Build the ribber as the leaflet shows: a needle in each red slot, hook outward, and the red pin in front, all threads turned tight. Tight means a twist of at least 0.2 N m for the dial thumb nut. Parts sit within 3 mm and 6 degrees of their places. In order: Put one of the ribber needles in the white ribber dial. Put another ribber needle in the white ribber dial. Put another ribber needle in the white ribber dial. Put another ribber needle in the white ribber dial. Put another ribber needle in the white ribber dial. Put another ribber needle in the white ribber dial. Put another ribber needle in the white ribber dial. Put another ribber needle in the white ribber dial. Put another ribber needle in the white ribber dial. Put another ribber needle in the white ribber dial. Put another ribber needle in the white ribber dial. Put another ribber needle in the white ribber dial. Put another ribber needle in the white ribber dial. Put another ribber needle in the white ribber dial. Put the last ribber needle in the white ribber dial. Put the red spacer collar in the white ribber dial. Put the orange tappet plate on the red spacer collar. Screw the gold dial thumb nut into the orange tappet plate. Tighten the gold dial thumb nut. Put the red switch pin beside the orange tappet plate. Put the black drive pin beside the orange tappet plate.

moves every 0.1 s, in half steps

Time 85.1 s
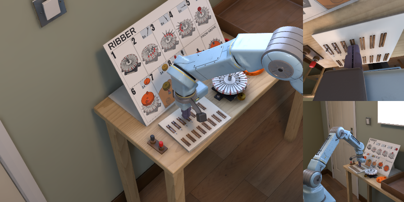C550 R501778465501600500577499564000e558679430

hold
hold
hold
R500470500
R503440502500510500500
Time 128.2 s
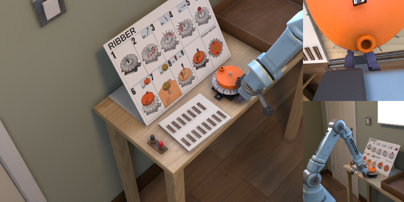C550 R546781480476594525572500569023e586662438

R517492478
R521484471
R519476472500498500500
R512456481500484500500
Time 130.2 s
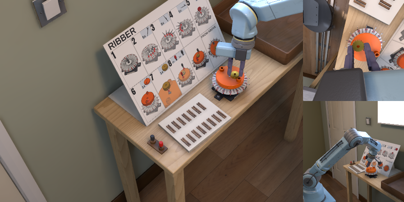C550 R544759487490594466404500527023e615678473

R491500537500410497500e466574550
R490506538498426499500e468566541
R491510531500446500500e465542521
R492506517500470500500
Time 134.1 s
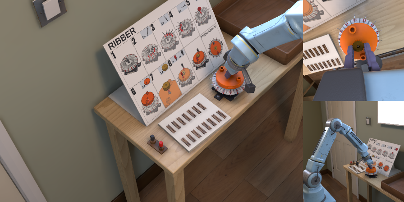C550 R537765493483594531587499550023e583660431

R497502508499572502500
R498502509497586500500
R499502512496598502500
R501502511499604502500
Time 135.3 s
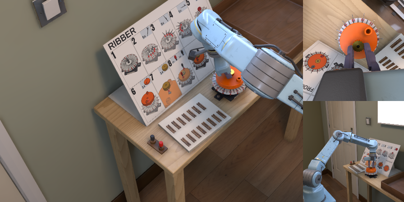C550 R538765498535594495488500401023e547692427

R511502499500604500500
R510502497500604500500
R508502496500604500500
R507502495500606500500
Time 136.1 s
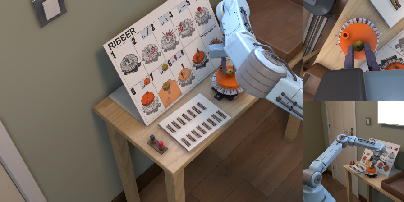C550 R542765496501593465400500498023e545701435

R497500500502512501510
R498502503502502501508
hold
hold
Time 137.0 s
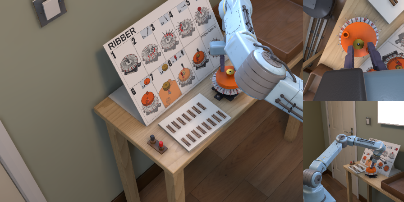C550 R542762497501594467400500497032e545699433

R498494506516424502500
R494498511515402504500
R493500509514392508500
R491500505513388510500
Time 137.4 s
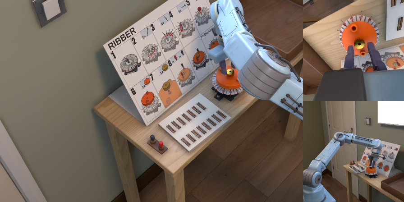C550 R541762498514598483424499435032e546694428

R489500504510390513500
R488500503507392513500
R490500503505390517500
R488500499500390516500
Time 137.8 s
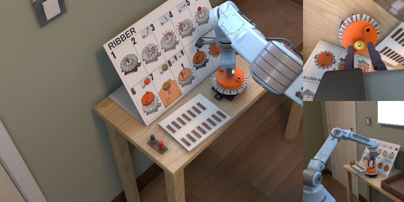C550 R539762499510599499497500400032e553683425

R490500497498392516500
R488500493494392513500e547460522
R490498490497390508500e539470521
R490500490499390502500
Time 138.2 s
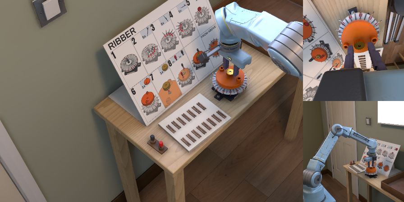C550 R537762498501600500563500422032e562675429

R494500488500390500500
R497500488500390500500
R498500486500390500500
R500498487501390498500
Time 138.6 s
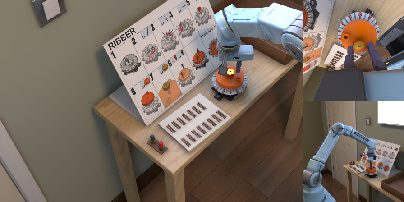C550 R535762495500600500600500505032e570670433

R504498488503392500500
R507500488500390500500
R509500489500390500500
R510500490501392498500
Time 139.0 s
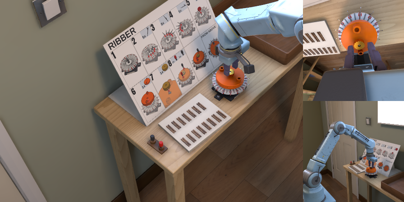C550 R536762492500600500564500577032e578666437

R513500493501390498500
R514500498500390500500
R514500501500390500500e529494518
R513500503500392500500
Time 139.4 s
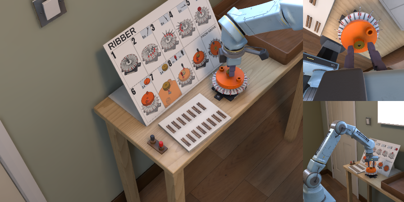C550 R539762492500600500487500599032e585664441

R512500504500390500500
R511500509502390501500
R510500510502390501500
R509500512501390498500
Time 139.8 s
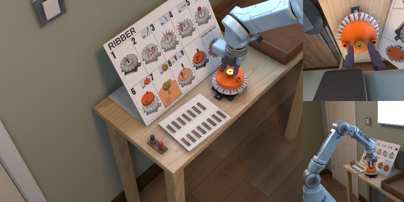C550 R542762493500600500418500558032e591664447

R504500514501390498500
R502500514500390500500
R500500516500390500500
R499500514500396500500
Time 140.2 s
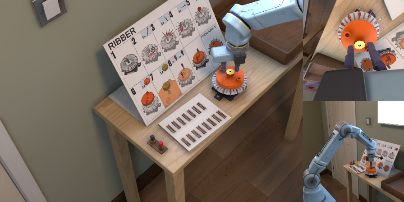C550 R542762496500600500401500489032e597666453

R497502508501422498500
R496506505500450497500e524516534
R498506503498462499500e542528556
R499506507500472500500e550534560
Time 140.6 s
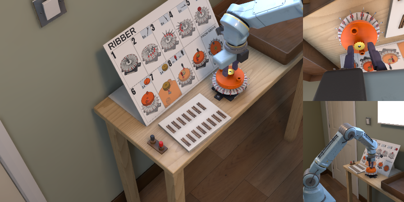C550 R542763497500600500422500437032e603670462

R497508500500484500500e531528542
R495512496e511518521
R497508498
hold
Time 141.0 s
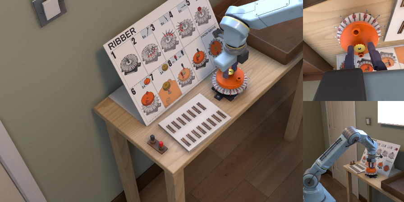C550 R541764497500600500427500432032e607675467

hold
R500500500500500500469
hold
hold
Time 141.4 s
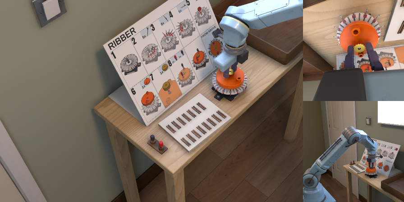C550 R541764497500600500427500432025e606675467

hold
hold
hold
R504500498500526500500
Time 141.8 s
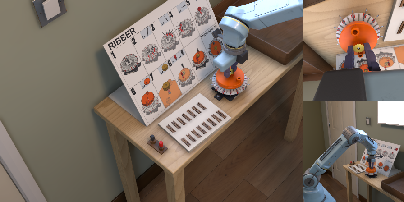C550 R541764497500600500427500432024e606675467

R504500495500554500500
R503500492500578500500
R503500490502594501500
R501502488500604503500
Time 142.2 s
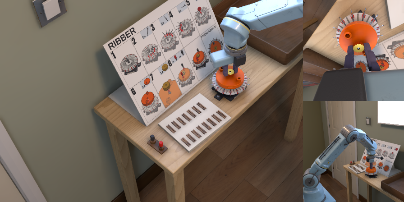C550 R541765496500600500402500479024e604672463

R500502487499606502500
R497500488499606502500
R496500489500608500500
R493500489500610500500
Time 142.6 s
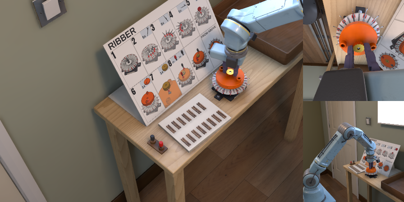C550 R541765493500600500417500555024e599668457

R492500491499612502500
R489500494499612502500
R488500496500612500500
R488500499500614500500
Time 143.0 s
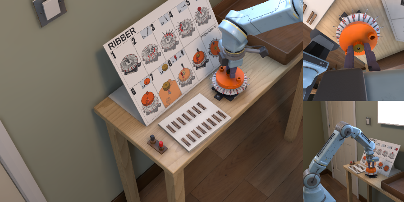C550 R539765492500600500486500599024e593667452

R487500500499616502500
R488500503499618502500
R489500507499620502500
R491500508499620502500
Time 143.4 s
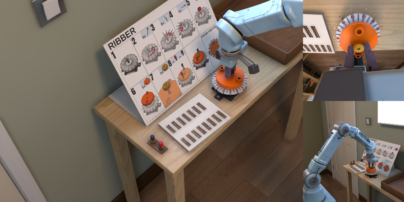C550 R537765493500600500567500574024e586667447

R494500511499618502500
R496500512499616502500
R500500513499618502500
R503500512499620502500
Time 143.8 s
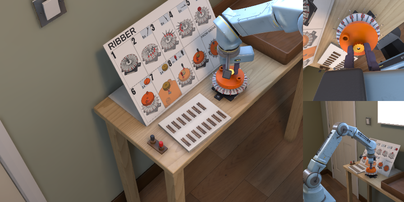C550 R536765495500600500600500495024e579668442

R506500512499620502500
R507500511499620502500
R510500510500618500500
R512500507500618500500
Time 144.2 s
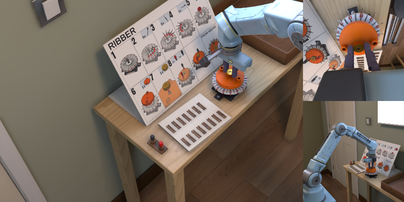C550 R537765497500600500559500419024e573670438

R513500506499620502500e479506481
R513500503499618502500
R513500500499618502500
R511500499498614499500
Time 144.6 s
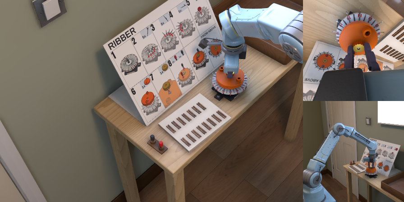C550 R539765498500600500473500404024e567672433

R510500497498596499500
R507500498500572500500
R503500500500540500500
R502500501500514500510
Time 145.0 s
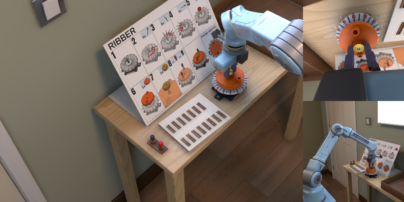C550 R541765497500600500427500432024e563674429

R500498503500502500507
R500500500
hold
R500500500
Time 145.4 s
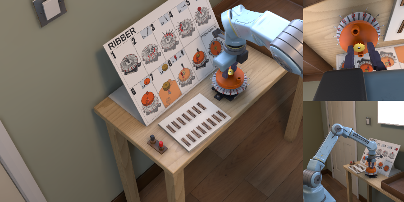C550 R541764498500600500426500432031e563674429

R502494501
R503488502500494500500
R500486503500472500500
R496490505500444500500
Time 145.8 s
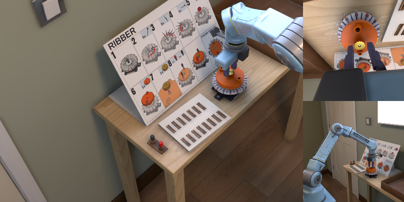C550 R541762498500600500437500422031e564673429

R492496507502414501500
R489500504500392500500
R486500502501384498500
R484498498500384500500
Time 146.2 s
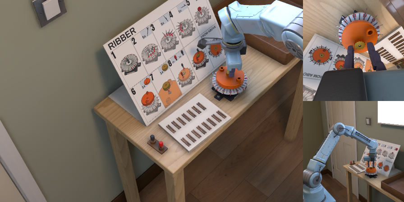C550 R538762499500600500511500401031e570671435

R485500496500380500500
R488500493500380500500
R490500490501382498500
R491500488501382498500
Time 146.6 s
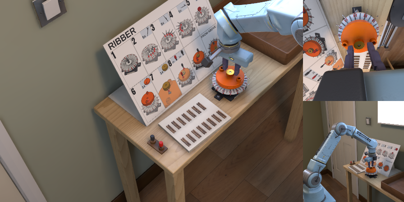C550 R536762497500600500585500447031e576669439

R493502487500382500500
R497500485500382500500
R502498484501382498500
R504500485501382498500
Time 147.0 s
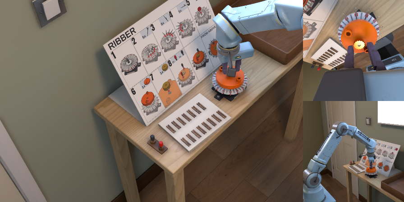C550 R535762494501600500595499532031e582667443

R507502488500380500500
R509500489500382500500
R510498490500384500500
R513500493501386498500
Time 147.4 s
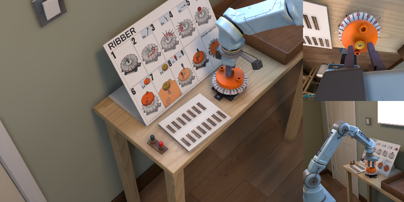C550 R537762491500600500535500594031e589666447

R514502498501388498500
R513500500500388500500
R513500503500388500500
R513500506500388500500
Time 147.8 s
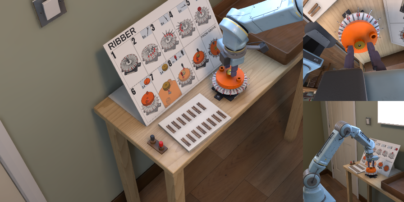C550 R540762492500600500453500588031e595665451

R511500509500390500500e534508532
R510500510500392500500e532512533
R507500513500392500500
R504502514500392500500
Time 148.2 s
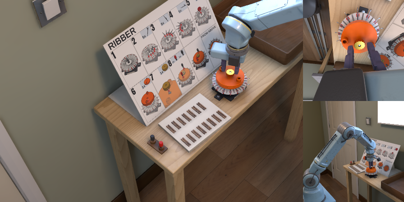C550 R542762494500600500404500526031e602668458

R502500514501394498500
R497500513501394498500
R496500512500400500500
R497504510500412500500
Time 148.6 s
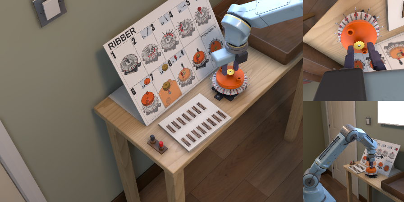C550 R542762497500600500412500452031e606671464

R497508508500430500500
R495512503498460499500
R496514499498488499469
R497510498500500500500
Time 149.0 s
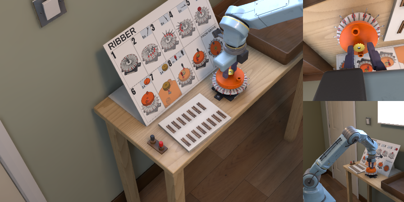C550 R541764497500600500427500432031e606674467

R500504497
hold
hold
hold
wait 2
